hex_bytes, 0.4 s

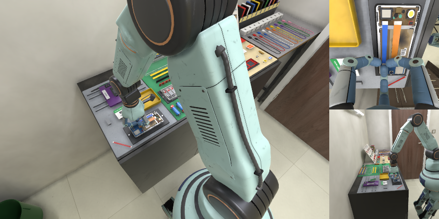R -121 617 357, 1 100 -2, 8 -2 -100, 9, tips 0 -16 133, 11 7 132, -7 4 133. Camera 643, 0 82 57, 100 0 0

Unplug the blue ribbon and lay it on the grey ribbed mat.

804803797800800800FFF8008008008197E880081680A7F9
